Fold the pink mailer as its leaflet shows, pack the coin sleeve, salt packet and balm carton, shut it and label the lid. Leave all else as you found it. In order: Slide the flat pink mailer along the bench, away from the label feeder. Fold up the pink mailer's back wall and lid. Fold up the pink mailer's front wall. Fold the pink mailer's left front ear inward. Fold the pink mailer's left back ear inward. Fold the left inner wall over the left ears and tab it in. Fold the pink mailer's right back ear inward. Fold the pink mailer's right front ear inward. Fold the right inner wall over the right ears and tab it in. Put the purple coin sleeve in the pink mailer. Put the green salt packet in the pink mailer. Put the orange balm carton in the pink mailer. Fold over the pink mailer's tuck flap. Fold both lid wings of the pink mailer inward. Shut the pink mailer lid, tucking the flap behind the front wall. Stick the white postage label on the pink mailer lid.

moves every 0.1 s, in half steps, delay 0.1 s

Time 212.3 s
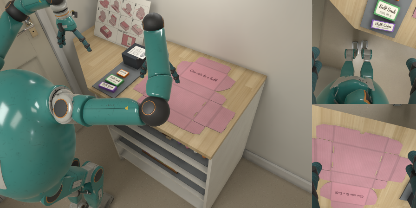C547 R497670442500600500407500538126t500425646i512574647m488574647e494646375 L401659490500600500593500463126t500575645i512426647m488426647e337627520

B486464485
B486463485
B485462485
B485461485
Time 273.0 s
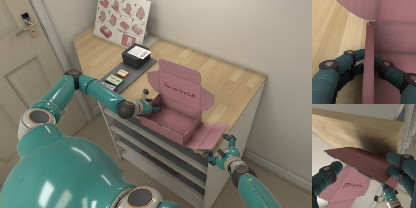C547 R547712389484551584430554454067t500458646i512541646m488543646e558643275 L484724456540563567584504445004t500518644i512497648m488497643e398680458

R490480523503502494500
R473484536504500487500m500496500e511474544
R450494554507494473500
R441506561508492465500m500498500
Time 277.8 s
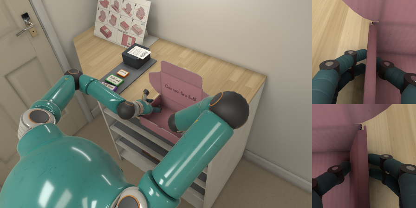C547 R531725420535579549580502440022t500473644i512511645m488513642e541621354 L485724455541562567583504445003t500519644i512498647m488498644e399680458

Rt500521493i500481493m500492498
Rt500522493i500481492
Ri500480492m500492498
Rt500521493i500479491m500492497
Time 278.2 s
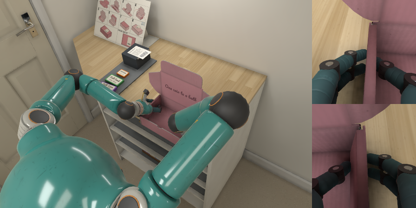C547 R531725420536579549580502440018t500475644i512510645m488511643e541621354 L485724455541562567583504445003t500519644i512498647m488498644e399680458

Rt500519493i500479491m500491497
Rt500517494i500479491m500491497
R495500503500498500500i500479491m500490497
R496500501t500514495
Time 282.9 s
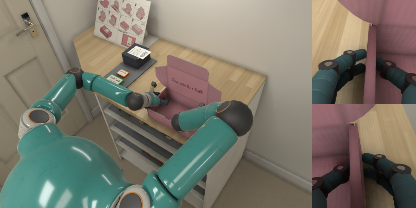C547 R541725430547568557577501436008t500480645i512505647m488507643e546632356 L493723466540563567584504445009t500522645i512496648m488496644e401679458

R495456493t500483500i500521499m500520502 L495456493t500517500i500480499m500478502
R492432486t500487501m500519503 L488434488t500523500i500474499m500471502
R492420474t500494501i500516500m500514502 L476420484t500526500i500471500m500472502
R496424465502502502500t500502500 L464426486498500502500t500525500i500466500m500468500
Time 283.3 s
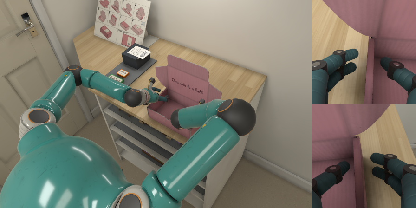C547 R540716428547567557577501436038t500467645i512521646m488523645e546625351 L491714464541562567584504445043t500538645i512479647m488476646e400674459

R502446474513506520500t500503500 L451452502491500505500t500528500i500465500m500471500
R506468489526512539500 L444482519484498507500t500525498i500469499m500475500
R509480495532514548500m500501500 L440496528480498511500t500515499m500484500
R508480499534514549500 L440498528478498510500t500503500m500489499e430464496
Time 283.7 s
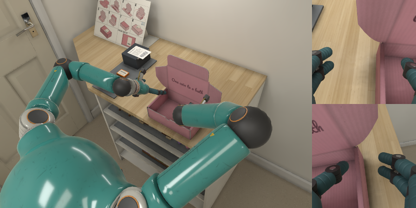C547 R540703423539568562572519433044t500468645i512530646m488529646e551619337 L481703464539567563584503445113t500571646i512440648m488441647e391666461

R509480497532512548500 L438502528478496510500
R509480497529510546500 L438508528480496513500t500496501
R509482497527510545500 L440510528480498513500t500496500i500499500
R509480497528510548500 L436510530480498513500
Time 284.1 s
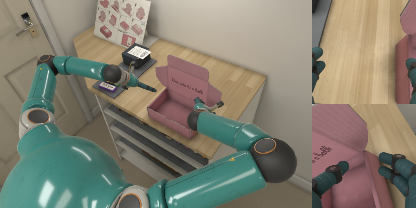C547 R541699423522563575552557437044t500468645i512530646m488530646e559627321 L468704470532579552585501447126t500574646i512431647m488431647e377659459

R511474496534510561500 L416514542473496518500
R515466496536508573500 L393520553466496520500
R517462497532502575500 L382520559464496522500
R516462499527496568500 L382520561464494522500
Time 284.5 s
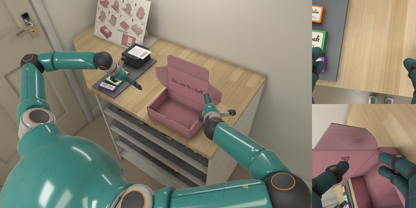C547 R543693422503549587515586452044t500468645i512530646m488530646e564637305 L449707478520591535586501448123t500571646i512430647m488431646e362654454

R518462499520492562500 L382520563464494522500
R518464501512488559500 L390518558466496520500
R517462505507484554500 L433512535478498512500
R519464509501480551500 L478506510
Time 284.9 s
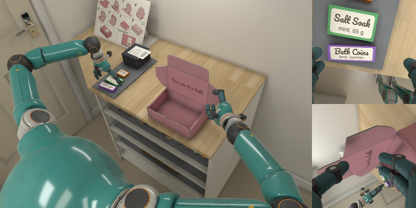C547 R546684422479531593473590465044t500468645i512530646m488530646e565643297 L424711491505599509587500451123t500571645i512430647m488431646e354651450

R521464510496478548500
R523466510488476545500
R520466512483476542500
R520466514477478541500
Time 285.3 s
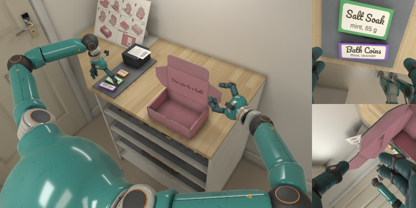C547 R551676424455521587449574456044t500468645i512530646m488530646e564639303 L421712492503600505587500451123t500571645i512430647m488431646e354651450

R520466512473480540500
R518468511473482538500 L500500500
R511480508481490525500
R504494503
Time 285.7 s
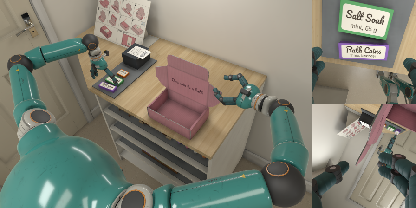C547 R555669426437520575439547436044t500468645i512530646m488530646e564637316 L421712492503600506587500451123t500571645i512430647m488431646e354651450

hold
hold
R500500500
hold
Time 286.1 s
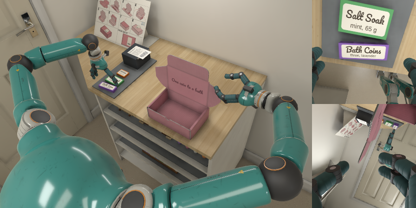C547 R555668427435520573438542434044t500468645i512530646m488530646e563637317 L421712492503600506587500451123t500571645i512430647m488431646e354651450

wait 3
L500530500
L500556500
L500556500e503512505
L500540500e502504502
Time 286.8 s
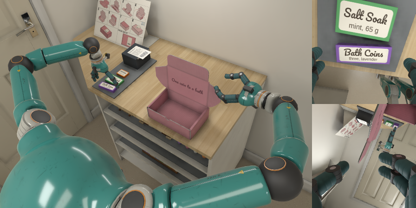C547 R555668426435520573438542434044t500468645i512530646m488530646e563637317 L421718492503600506587500452123t500571645i512430647m488431646e354653451

L502528500
L500522500
L500512500
hold
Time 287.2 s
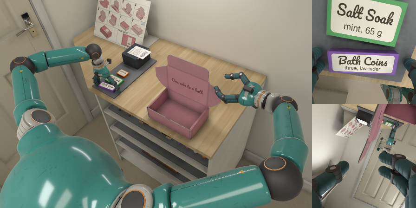C547 R555668427435520573438542434044t500468645i512530646m488530646e563637317 L421725492503600506588500452123t500571645i512430647m488431646e355655451

L500504500500502500500
Lt500501500
hold
Lt500496500i500504500m500505501
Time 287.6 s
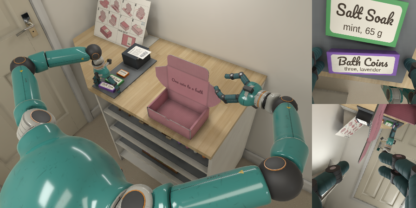C547 R555668426435520573438542434044t500468645i512530646m488530646e563637317 L421725492503600506587500451124t500571645i512430647m488430646e355655451

Lt500488500i500512500m500513500
Lt500488500
Lt500488501i500511500m500514501
Lt500490501i500510500m500513501
Lt500491501i500504500m500507501
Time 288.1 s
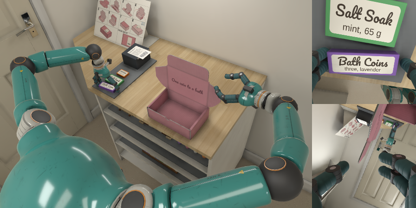C547 R555668426435520573438542434044t500468645i512530646m488530646e563637317 L422724492504600506587500451106t500564645i512442647m488439646e355655451

Lt500491501i500504500m500507501
Lt500503501i500499500m500507501
Lt500504500
hold
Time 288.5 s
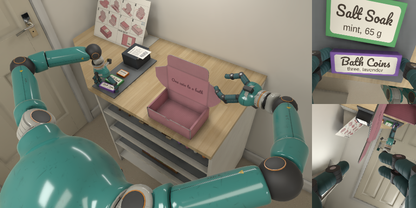C547 R555668426435520573438542434044t500468645i512530646m488530646e563637317 L421724492504600506587500451100t500560645i512446647m488441646e355655451

Lm500507501
Lt500499500m500502501
Lt500493501i500503500m500505501
Lt500489501i500506500m500508501
L500504498t500488501i500507500m500510501
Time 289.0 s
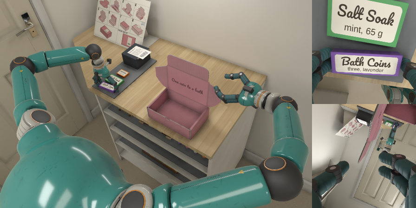C547 R555668426435520573438542434044t500468645i512530646m488530646e563637317 L421724493503600506587500451100t500562646i512446647m488442646e355654451

L500490498m500511501
L507476493t500489501i500508501m500510501
L542462469i500510501
L581458441500502500500
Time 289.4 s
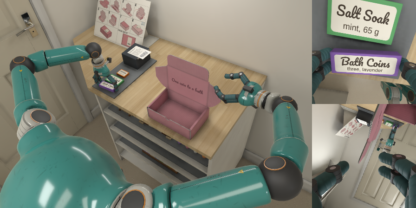C547 R555668427435520573438542434044t500468645i512530646m488530646e563637317 L423721491503600506587500451095t500558646i512446647m488446647e355654451

L599460430500504502500
R500500500 L604462429500504502500
L603462431502504500500e583504526
L603462431502504500500
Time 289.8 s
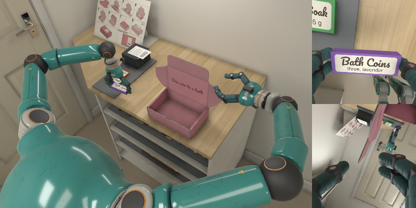C547 R555668427435520573438542434044t500468645i512530646m488530646e563637317 L444712476502600506586501449095t500559646i512447647m488447647e367656456

L603462431500504502500
L605468431500504502500
L607472433500504502500
L607478431500506502500
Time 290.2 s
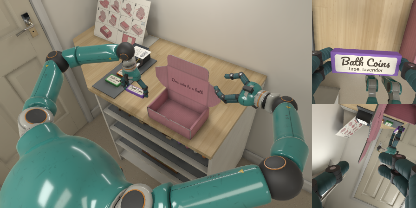C547 R555668427435520573438542434044t500468645i512530646m488530646e563636317 L467704461501600507584503446095t500559646i512447647m488447647e388657460

L610486430502506502500
L610496430502504502500
L604516429500504500500
L593540431498506498500
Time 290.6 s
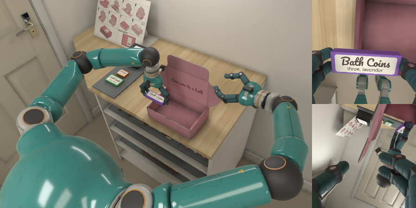C547 R555668426435520573438542434044t500468645i512530646m488530646e563636317 L490702445499600508582506443095t500559646i512447647m488447647e415657457

L570572435497506493500
L546592445496504489500e533548485
L520584467
L504558489
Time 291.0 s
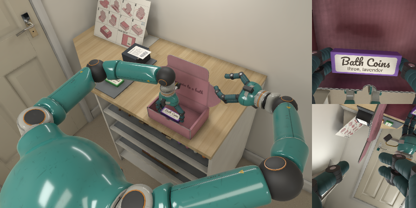C547 R555668427435520573438542434044t500468645i512530646m488530646e563637317 L504719432503600506580501440095t500559646i512447647m488447647e430664451

L500534498
L500524500
L500512502
hold
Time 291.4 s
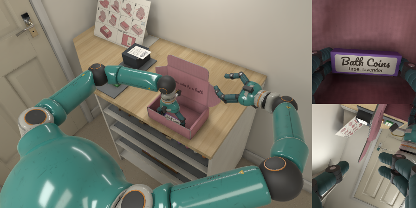C547 R555668426435520573438542434044t500468645i512530646m488530646e563637317 L504725432504600506580500440095t500559646i512447647m488447646e430669451

hold
Li500508501m500506501
L498502500t500495500i500504500m500503500
L498498498t500501500i500499500m500499500
L498488498t500502500i500499500m500498500
L499470504500500500500t500503500i500497500m500497500
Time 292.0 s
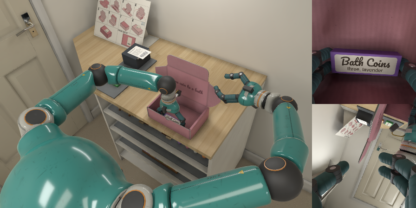C547 R555668427435520573438542434044t500468645i512530646m488530646e563637317 L504725431503600506580501440097t500560645i512446647m488445646e430669451

L501430518505500507500t500503500i500496500m500496500
L494396535510502510500t500507500i500491500m500491500
L464404557511502508500t500508500i500489500m500489500
L428434577508500503500t500505500
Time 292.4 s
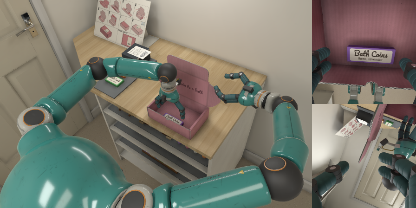C547 R555668426435520573438542434044t500468645i512530646m488530646e563637317 L503709437499599510579507439109t500566645i512439647m488439647e431661451

L404468587505500497500
L398490588501500494500
L395502589501500494500
L396508587501502494500
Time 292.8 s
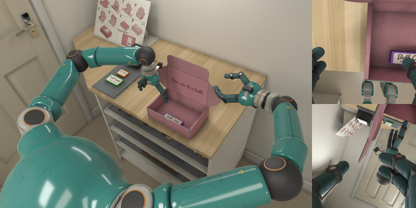C547 R555668427435520573438542434044t500468645i512530646m488530646e563637317 L482702456502599513580506440119t500569645i512433647m488433647e411656459

L396512587501502494500
L396514587501500494500
L398518588503500496500
L400518586503500496500
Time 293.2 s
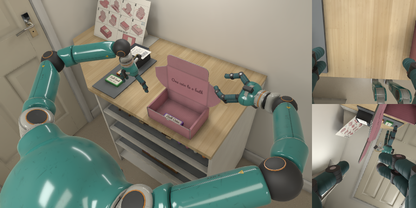C547 R555668427435520573438542434044t500468645i512530646m488530646e563637317 L460705475507599514579503439119t500569645i512433647m488433647e384656460

L398518588503500496500
L398518588503500494500e423482475
L397518590
L404516583503500496500
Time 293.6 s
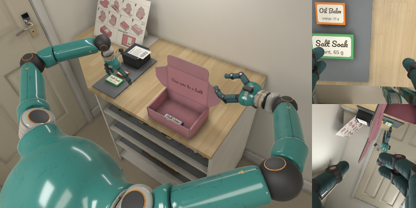C547 R555668426435520573438542434044t500468645i512530646m488530646e563637317 L437709494511598515579501439119t500569645i512433647m488433647e364654455

L442510551503500496500
L481504517
L500500502
hold
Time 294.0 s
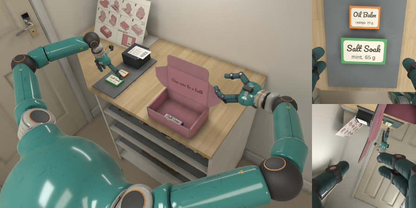C547 R555668426435520573438542434044t500468645i512530646m488530646e563637317 L427711504513598516579500439119t500569645i512433647m488433647e357652452

L500504500
L502526500
L504546501500498500500
L502548500
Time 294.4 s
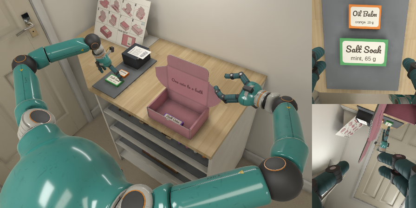C547 R555668426435520573438542434044t500468645i512530646m488530646e563637317 L427715504513598517580500439119t500569645i512433647m488433647e357653452

L500538500
L500530498
L500522500
L500512500
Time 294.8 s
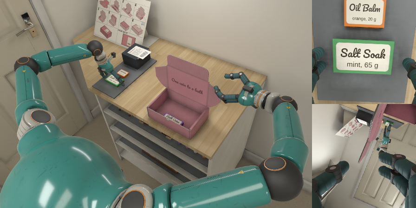C547 R555668426435520573438542434044t500468645i512530646m488530646e563637317 L428723504512598517580500440119t500569645i512433647m488433647e358656453

hold
L500500500
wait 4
L500498498
hold
hold
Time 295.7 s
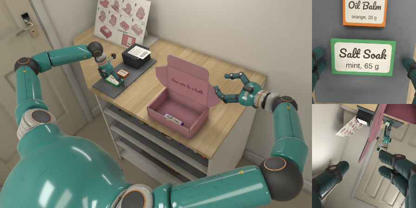C547 R555668426435520573438542434044t500468645i512530646m488530646e563637317 L428724504512598517580500440119t500569645i512433647m488433647e358657453

hold
Lt500491500i500508500m500509500
Lt500487500i500511500m500512500
Li500511500m500512500
Lt500493500i500511500m500512500
Lt500495500i500510500m500505500
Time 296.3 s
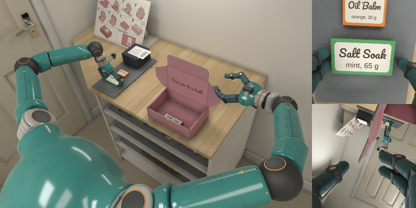C547 R555668426435520573438542434044t500468645i512530646m488530646e563637317 L428723504512598517580500440098t500558645i512442647m488443647e358657453

Lt500496500i500504500m500505500
Lt500504500i500499500m500501500
Lt500500501i500502500m500504500
Lt500496502i500505501m500506501
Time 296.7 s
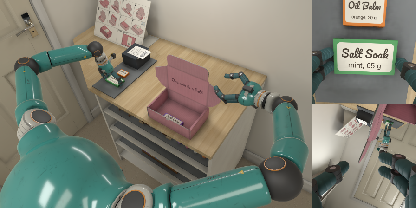C547 R555668426435520573438542434044t500468645i512530646m488530646e563637317 L428723504513598517580500440092t500557645i512447647m488447646e358657453

Li500506500m500507500
L500492500t500490500i500510500m500510500
L500478500m500510500
L520466479t500490500
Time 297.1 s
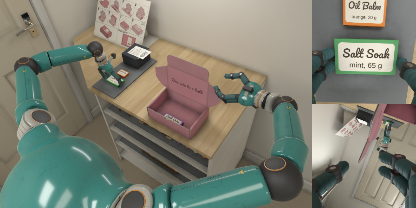C547 R555668426435520573438542434044t500468645i512530646m488530646e563637317 L427723504512598517580500440091t500557646i512449647m488450647e358656453

L557462443500500502500
L585462417
L594464415e553500521
L594466415e565502523
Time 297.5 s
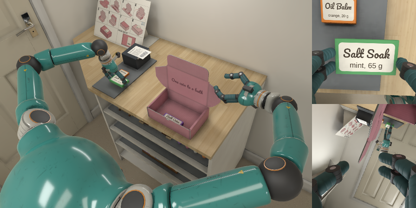C547 R555668426435520573438542434044t500468645i512530646m488530646e563637317 L438715493512598517580501440090t500557646i512450647m488451647e362656454

R500500500 L596466417502500502500e573504523
L597466419e588502521
L601464420
L601472420
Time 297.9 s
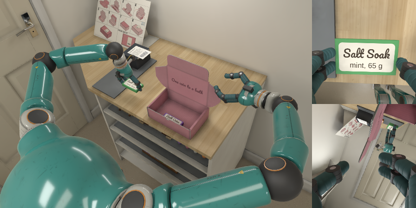C547 R555667427435520574438543434044t500468645i512530646m488530646e563637317 L459707475510598518580503440090t500557646i512450647m488451647e378656459

L603474422502498500500
L603482420502498502500
L605488421502500502500
L606504425
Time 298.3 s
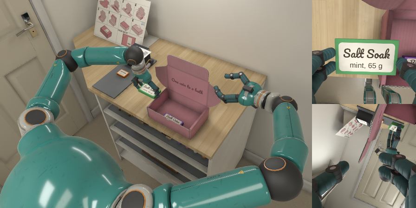C547 R555668427435520573438542434044t500468645i512530646m488530646e563637317 L481702457509598519580504441090t500557646i512450647m488451647e402656460

L603526431500500498500
L593554445499500496500
L578584463495502493500
L554590479493502493500
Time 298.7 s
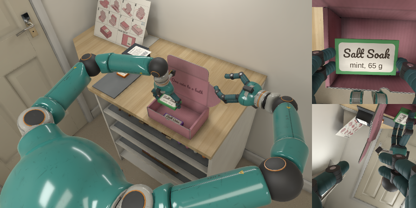C547 R555668426435520573438542434044t500468645i512530646m488530646e563637317 L503707443509598519580505441090t500557646i512450647m488451647e426660454

L524572492
L504546501
L498532502
L496524499i500504500m500509500
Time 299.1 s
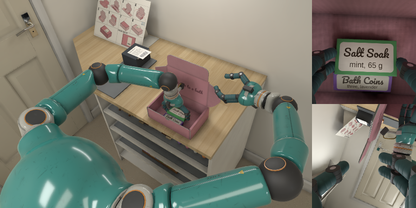C547 R555668427435520573438542434044t500468645i512530646m488530646e563637317 L510722440512598516580500440089t500557646i512452647m488451647e431668451

hold
hold
hold
L498508502
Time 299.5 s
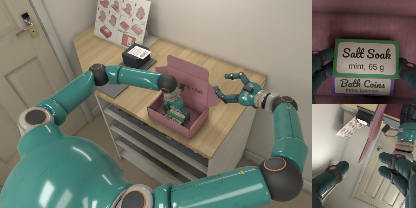C547 R555668427435520573438542434044t500468645i512530646m488530646e563637317 L510724440512598517580500440090t500557646i512450646m488451646e431669451

L497504504500500500500
L499500504502500498500
L501498504505500497500
L501498506505500495500
L501500504505500495500
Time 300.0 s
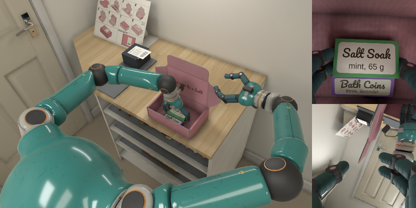C547 R555668427435520573438542434044t500468645i512530646m488530646e563637317 L511724440514597518580500440090t500557646i512450646m488451646e430669451

L500504502505500497500
L500506500504500499500
L500506500
hold
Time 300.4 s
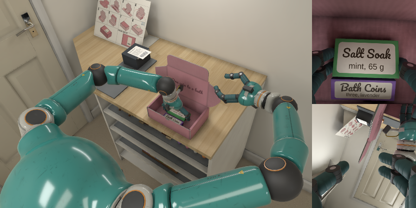C547 R555668426435520573438542434044t500468645i512530646m488530646e563637317 L511725441516596522580500440090t500557646i512450646m488451646e430670451

hold
L498502498t500495500i500504500m500504500
L499498496t500500501i500500501m500500501
L499488496t500502500i500498500m500498500
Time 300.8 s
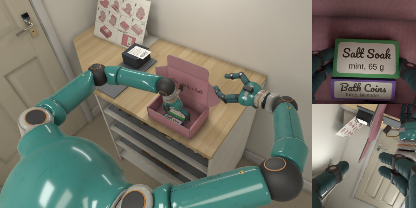C547 R555668427435520573438542434044t500468645i512530646m488530646e563637317 L511725440516596522580501440090t500558645i512450646m488450646e430670451

L496470499500500500500t500503500i500497500m500497500
L483430507503500507500t500503500i500496500m500497500
L465396516504498511500t500506500i500492500m500492500
L439402538502498511500t500502500
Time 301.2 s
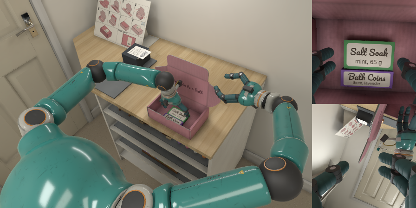C547 R555668427435520573438542434044t500468645i512530646m488530646e563637317 L508714441513596524580504440098t500561646i512446647m488447647e429665452

L414434562499498508500t500499500
L401466582495498505500
L399490592493500503500t500498500
L404506597493502503500e391494520
